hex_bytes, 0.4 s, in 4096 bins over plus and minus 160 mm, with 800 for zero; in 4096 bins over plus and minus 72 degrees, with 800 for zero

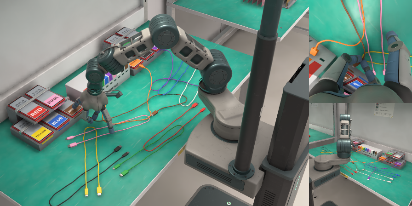R -254 1154 1277, -15 98 10, -57 0 -82, 0, tips 0 -7 157, 98 0 155, 0 12 158, -99 0 156. Base. Camera 1201, 0 64 77, 100 0 0

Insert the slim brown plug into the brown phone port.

7DA804813800800800FFF800800800800800800800800800800800800800800800
